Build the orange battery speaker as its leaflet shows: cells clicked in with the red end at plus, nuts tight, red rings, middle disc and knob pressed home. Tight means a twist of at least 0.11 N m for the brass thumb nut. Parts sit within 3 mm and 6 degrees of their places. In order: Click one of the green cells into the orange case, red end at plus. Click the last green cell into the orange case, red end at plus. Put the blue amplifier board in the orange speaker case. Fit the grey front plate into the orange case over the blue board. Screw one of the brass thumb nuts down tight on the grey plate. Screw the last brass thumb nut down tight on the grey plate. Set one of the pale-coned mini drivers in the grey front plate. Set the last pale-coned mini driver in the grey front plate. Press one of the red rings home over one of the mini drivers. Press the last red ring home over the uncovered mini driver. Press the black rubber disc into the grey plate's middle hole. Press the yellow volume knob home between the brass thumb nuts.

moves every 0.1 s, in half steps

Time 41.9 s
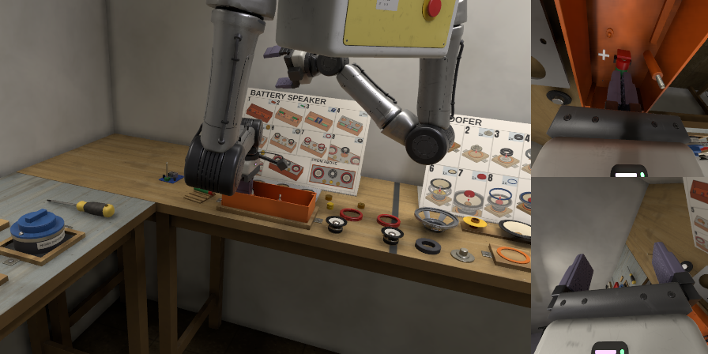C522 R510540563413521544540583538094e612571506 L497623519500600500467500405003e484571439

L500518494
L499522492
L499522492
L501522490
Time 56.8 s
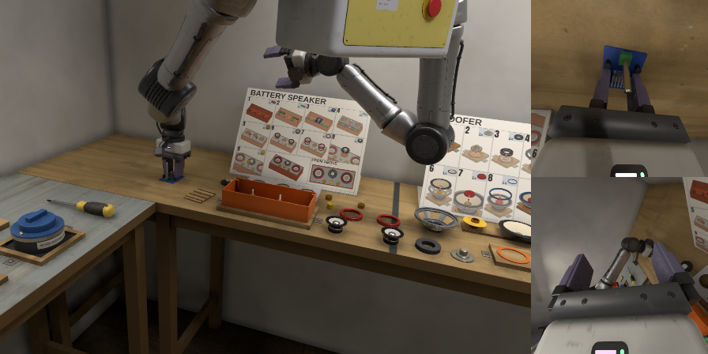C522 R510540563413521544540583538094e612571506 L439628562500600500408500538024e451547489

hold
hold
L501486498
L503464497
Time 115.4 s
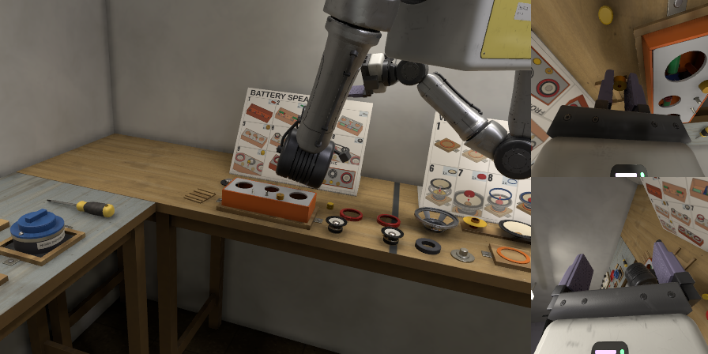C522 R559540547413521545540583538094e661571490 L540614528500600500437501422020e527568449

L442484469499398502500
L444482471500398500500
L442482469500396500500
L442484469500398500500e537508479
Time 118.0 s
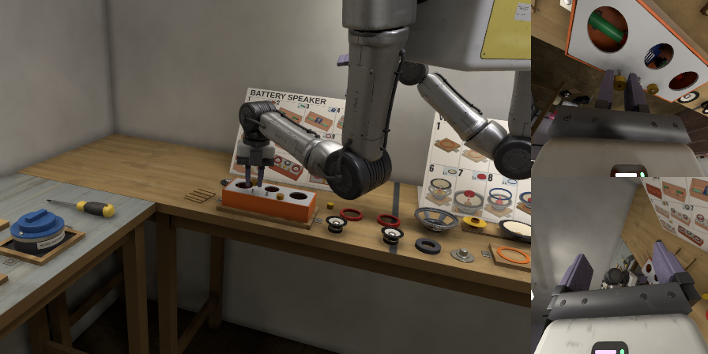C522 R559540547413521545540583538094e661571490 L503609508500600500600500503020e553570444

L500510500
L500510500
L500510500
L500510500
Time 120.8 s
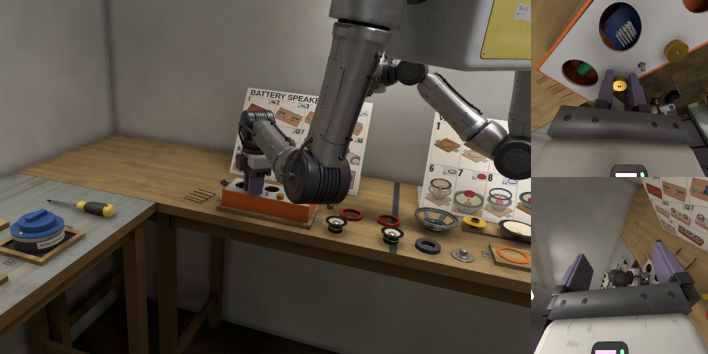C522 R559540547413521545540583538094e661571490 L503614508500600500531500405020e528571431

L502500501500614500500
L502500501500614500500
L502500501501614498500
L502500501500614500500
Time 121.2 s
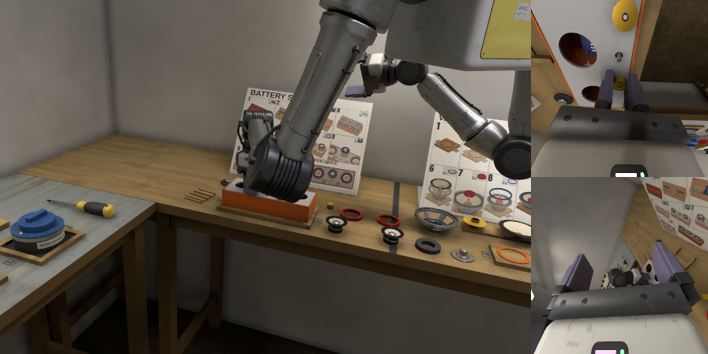C522 R559540547413521545540583538094e661571490 L503614508500600500448500415020e512566427

L502500501502612501500
L500500500502614501500
L500500500500614500500
L500500500500614500500
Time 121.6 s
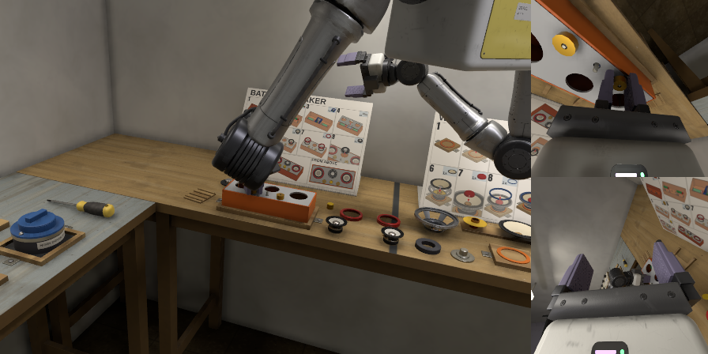C522 R559540547413521545540583538094e661571490 L503615508500600501401500483020e497560427

L500500500500614500500
L500500500500616500500
L500500500500614500500
L500500500500614500500
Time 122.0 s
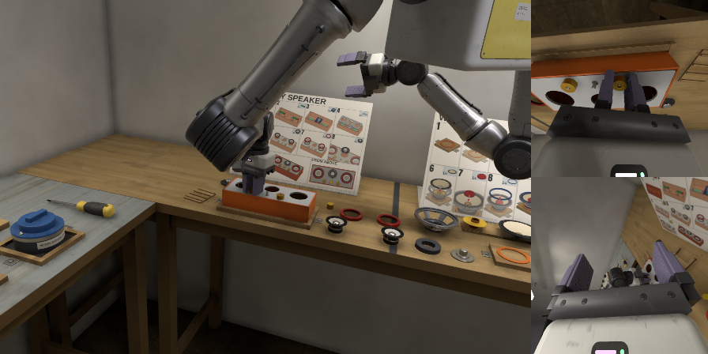C522 R559540547413521545540583538094e661571490 L503615508501600500423500563020e487552430

L500500500502614501500
L500500500502614501500
L500500500500614500500
L500500500500614500500
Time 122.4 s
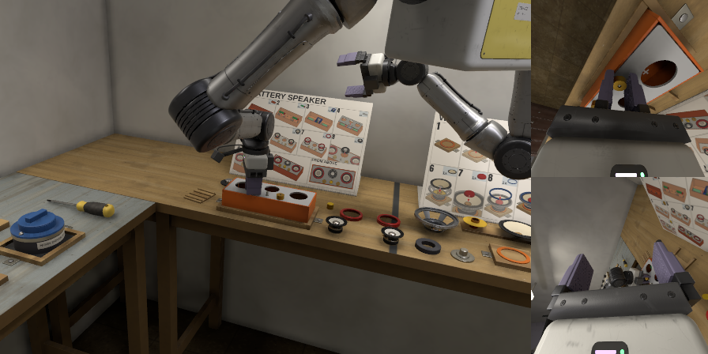C522 R559540547413521545540583538094e661571490 L503615508501600500487500599020e479545433

L500500500502616501500
L500502500502616501500
L500502500502614501500
L500502500500614500500
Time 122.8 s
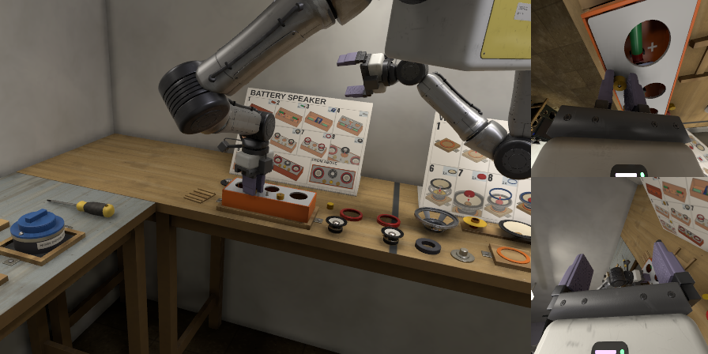C522 R559540547413521545540583538094e661571490 L503615508500600500574499567020e473539438

L500502500500614500500
L500502500502612501500
L500502500502598501500
L500502500500578500500
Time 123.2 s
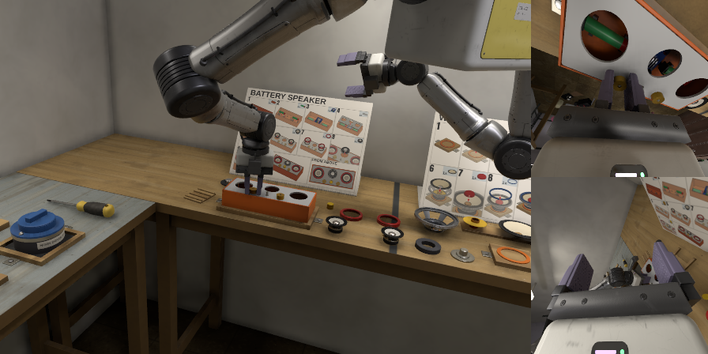C522 R559540547413521545540583538094e661571490 L503615508500600500600500492020e470533442

L500500500500544500500
hold
hold
L500502500500500500510
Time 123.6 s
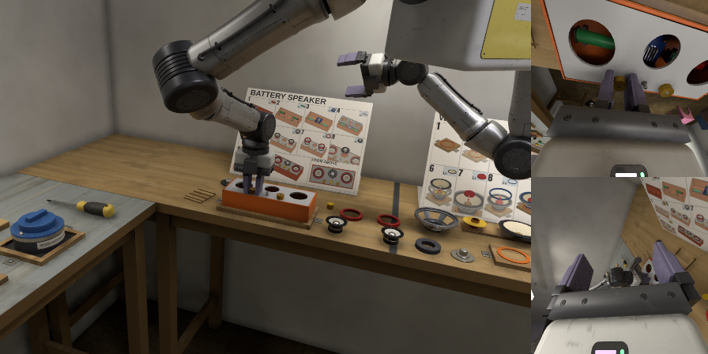C522 R559540547413521545540583538094e661571490 L503615508500600500596500473020e469532443

L500502500500500500507
hold
hold
L502500501500494500500
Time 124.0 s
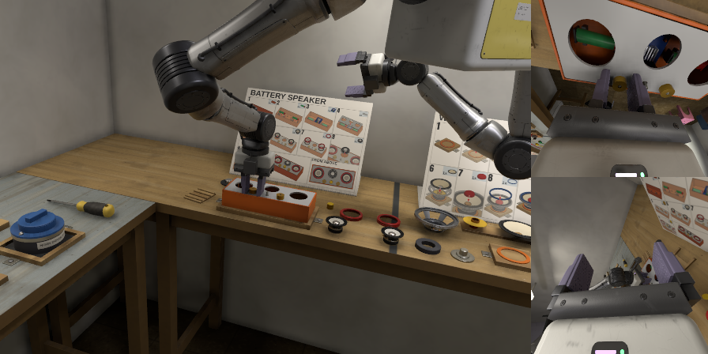C522 R559540547413521545540583538094e661571490 L503615508500600500596500473027e469532443

L502498501500468500500
L500498500500436500500
L500500500500408500500
L500500500500392500500
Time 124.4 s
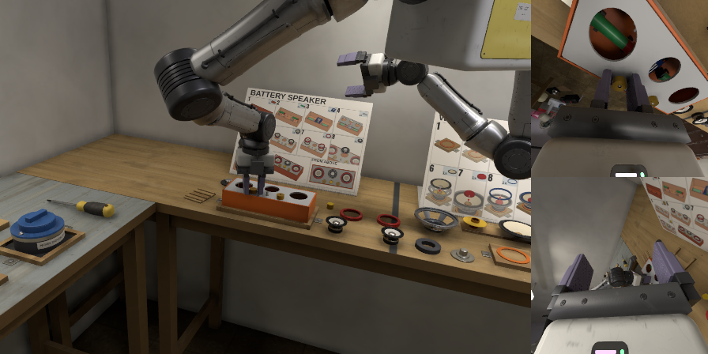C522 R559540547413521545540583538094e661571490 L503615508500600500597500526027e471535441

L500500500500386500500
L500500500500384500500
L500500500500384500500
L500500500500384500500
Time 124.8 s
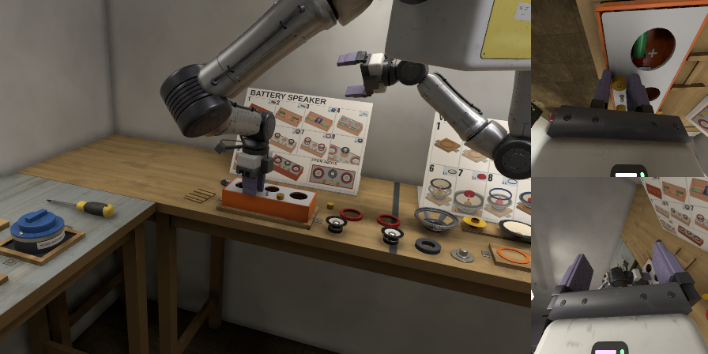C522 R559540547413521545540583538094e661571490 L503615508500600500543499590027e475541436

L500500500498386499500
L500500500500386500500
L500500500500384500500
L500500500500384500500
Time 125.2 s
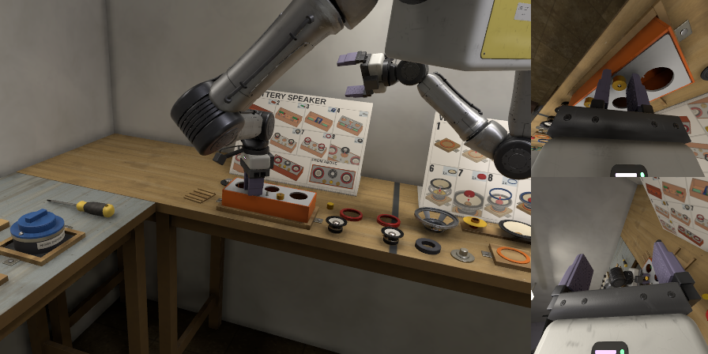C522 R559540547413521545540583538094e661571490 L503615508501600500459500591027e481547432

L500500500500384500500
L500500500500386500500
L501500498500386500500
L500500500500386500500
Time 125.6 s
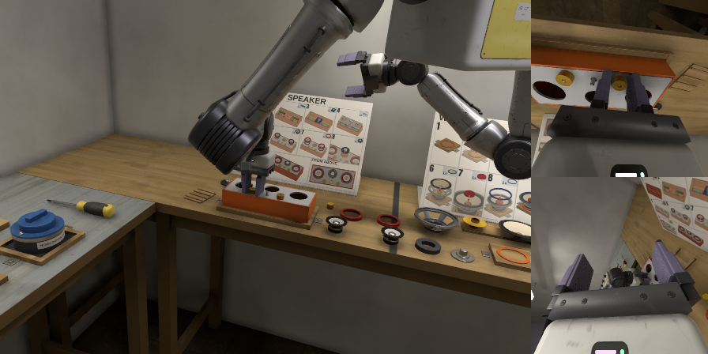C522 R559540547413521545540583538094e661571490 L503614508500600501404500528027e489554429

L502500501500384500500
L502502501498384499500
L501502498500386500500
L500500500500386500500
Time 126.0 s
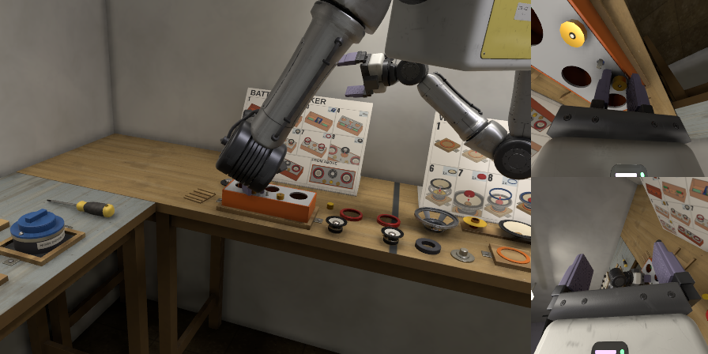C522 R559540547413521545540583538094e661571490 L503615508500600501416500445027e501561427

L500500500500384500500
L502500501500384500500
L502500501500386500500
L500500500500386500500
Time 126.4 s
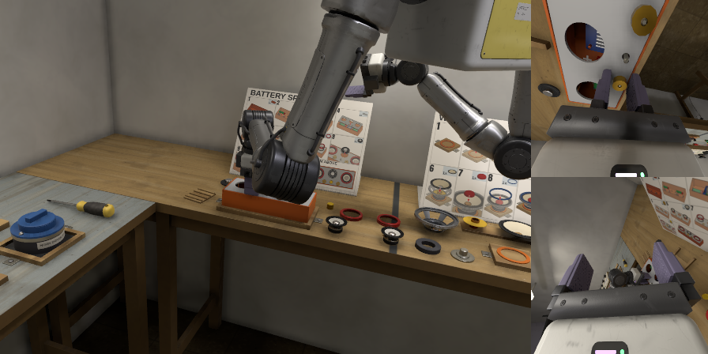C522 R559540547413521545540583538094e661571490 L503614508500600501488501401027e516568427

L500500500500384500500
L500500500500386500500
L502500501498384499500
L502500501497388500500
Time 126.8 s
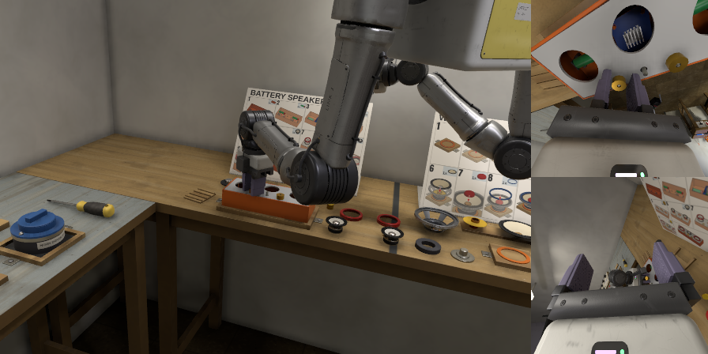C522 R559540547413521545540583538094e661571490 L503615508501600500568500427027e534571433

L500498503499402502500
L500498500499424502500e547500525
L498500499500456500500
hold
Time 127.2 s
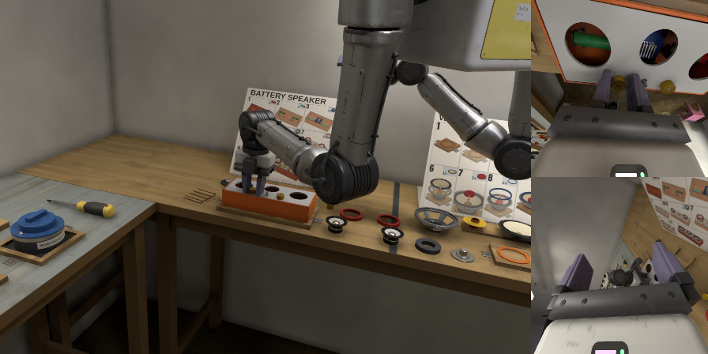C522 R559540547413521545540583538094e661571490 L503615508501600500594499466027e545572439

hold
hold
L500500500500500500487
hold
hold
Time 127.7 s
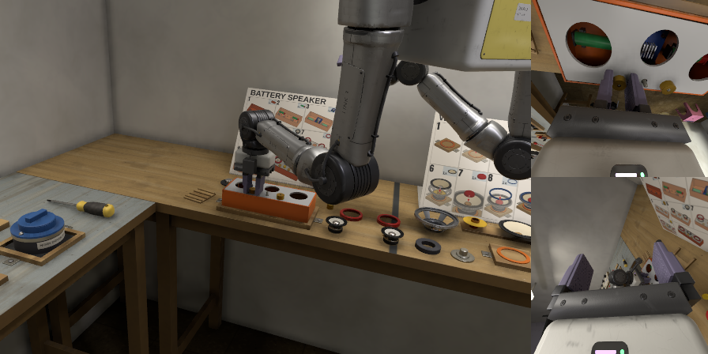C522 R559540547413521545540583538094e661571490 L503615508501600500594499466020e546572439

hold
hold
hold
L502500501500518500493
L502500501502550501504
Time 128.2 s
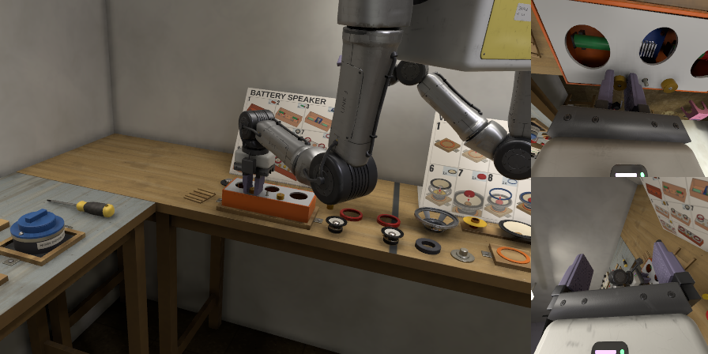C522 R559540547413521545540583538094e661571490 L503615508501600500590500456020e545572438

L502500501502582501500
L502500501500602500500e428498465
L502500501500612500500
L500500500500614500500
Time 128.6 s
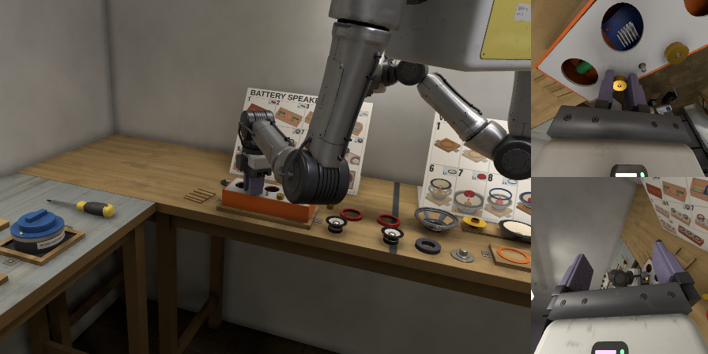C522 R559540547413521545540583538094e661571490 L503615508500600500534500406020e531571432

L500500500502614501500
L500500500502614501500
L500500500500616500500e415474486
L500500500500616500500
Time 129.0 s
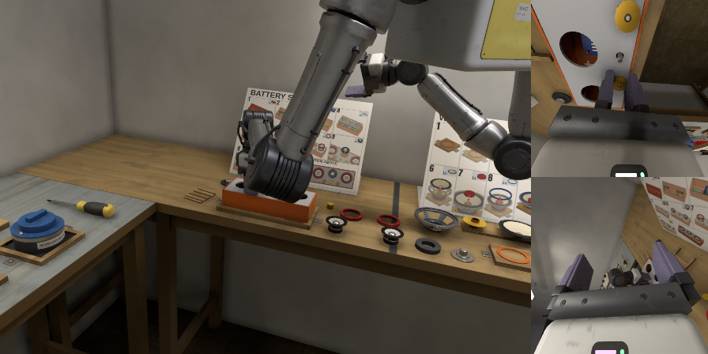C522 R559540547413521545540583538094e661571490 L503615508500600500451500413020e513567427

L500500500500614500500
L500500500500614500500
L500500500500616500500
L500500500502616501500
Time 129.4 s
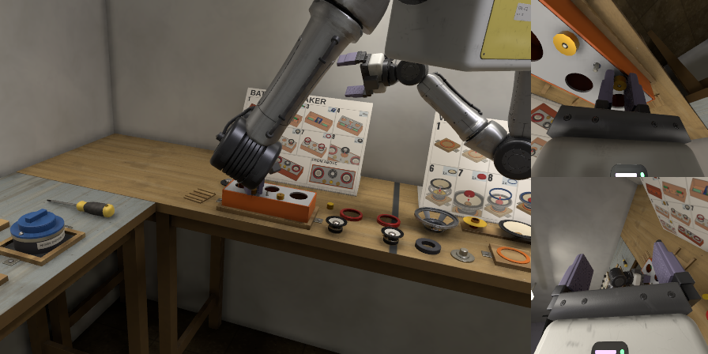C522 R559540547413521545540583538094e661571490 L503615508500600500404500471020e498560427

L500500500502614501500
L500500500500614500500
L502500501499616502500
L502500501500616500500
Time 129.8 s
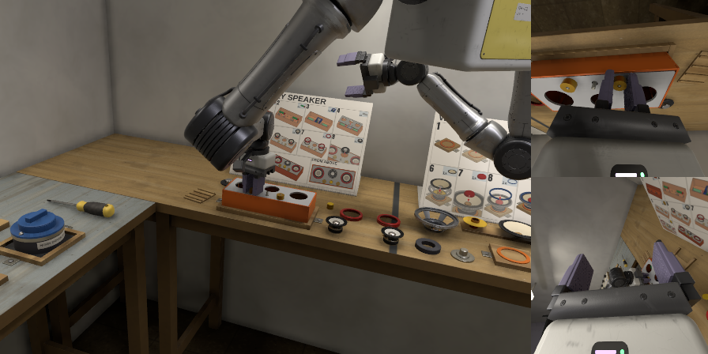C522 R559540547413521545540583538094e661571490 L503615508500600500422500563020e487553429

L502500501500614500500
L500500500500614500500
L502500501500616500500
L502500501500616500500
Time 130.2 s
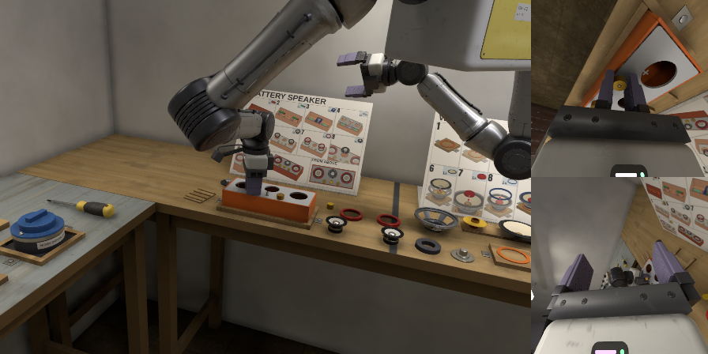C522 R559540547413521545540583538094e661571490 L503615508500600500497500600020e479546433

L502500501500616500500
L500500500500614500500
L500500500502616501500
L500500500502616501500
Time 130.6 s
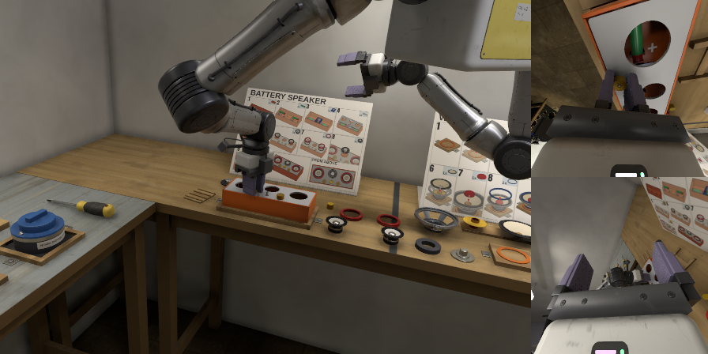C522 R559540547413521545540583538094e661571490 L503615508500600500574500567020e474539438

L500500500500616500500
L500500500500614500500
L500500500500606500500
L500500500500590500500
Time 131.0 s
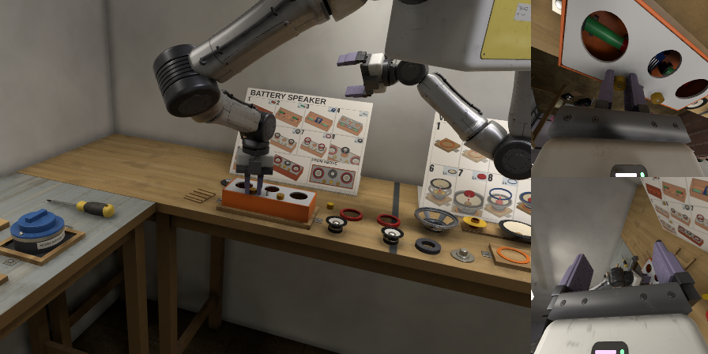C522 R559540547413521545540583538094e661571490 L503615508500600500600500492020e470533442

L500500500500562500500
L500500500500528500500
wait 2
L500500500500500500510
L500500500500500500507
